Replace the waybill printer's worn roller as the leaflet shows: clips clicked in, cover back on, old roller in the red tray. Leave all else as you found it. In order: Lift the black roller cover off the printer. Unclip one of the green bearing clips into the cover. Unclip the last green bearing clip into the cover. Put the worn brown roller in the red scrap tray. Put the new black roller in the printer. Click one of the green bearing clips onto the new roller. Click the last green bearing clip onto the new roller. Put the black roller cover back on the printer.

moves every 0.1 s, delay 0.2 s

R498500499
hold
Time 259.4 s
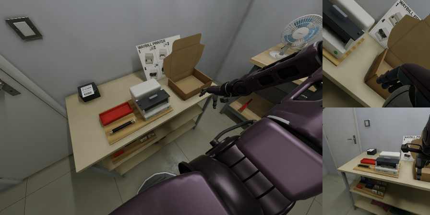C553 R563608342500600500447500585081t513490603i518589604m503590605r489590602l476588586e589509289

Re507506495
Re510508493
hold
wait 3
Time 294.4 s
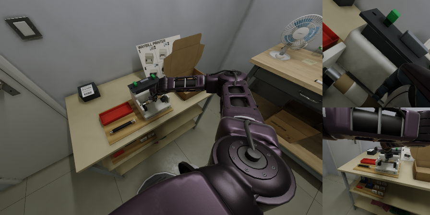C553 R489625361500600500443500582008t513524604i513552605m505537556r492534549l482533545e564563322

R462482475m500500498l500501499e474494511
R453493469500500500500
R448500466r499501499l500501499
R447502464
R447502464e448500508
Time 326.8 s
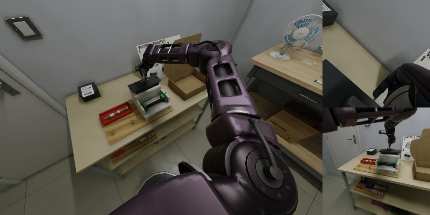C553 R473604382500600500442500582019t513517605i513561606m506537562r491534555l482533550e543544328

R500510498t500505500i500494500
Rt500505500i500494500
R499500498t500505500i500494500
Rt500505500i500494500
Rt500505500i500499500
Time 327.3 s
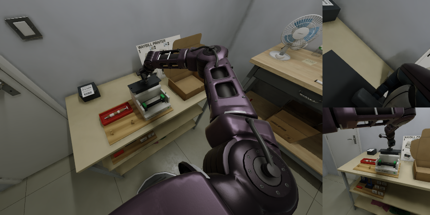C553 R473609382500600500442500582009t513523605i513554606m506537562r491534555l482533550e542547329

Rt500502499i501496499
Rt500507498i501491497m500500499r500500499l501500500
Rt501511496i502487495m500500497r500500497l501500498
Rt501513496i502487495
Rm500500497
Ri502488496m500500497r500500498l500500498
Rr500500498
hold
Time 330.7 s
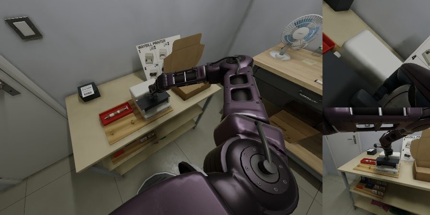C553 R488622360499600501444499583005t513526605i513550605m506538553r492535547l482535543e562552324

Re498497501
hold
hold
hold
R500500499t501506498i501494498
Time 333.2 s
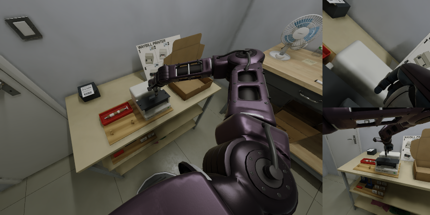C553 R490606358499600501444498583033t512508605i513571606m506536562r492534555l482533550e567545322

R515474475e522490486
R509485484e514497491
R503494493e506499496
hold
R499500499
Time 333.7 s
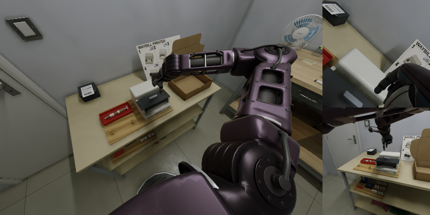C553 R496594349499600502444498583033t512508605i513571606m506536562r492534555l482533550e576541317

hold
hold
hold
hold
hold
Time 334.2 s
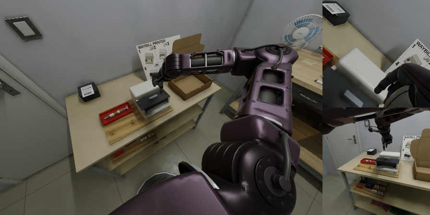C553 R496594349499600501444498583033t512508605i513571606m506536562r492534555l482533550e576541317

hold
hold
hold
hold
hold
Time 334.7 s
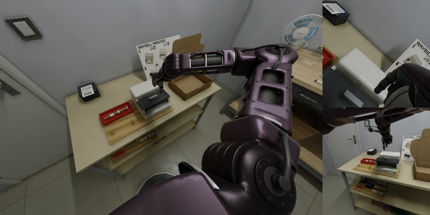C553 R496594349499600501444498583033t512508605i513571606m506536562r492534555l482533550e576541317

done
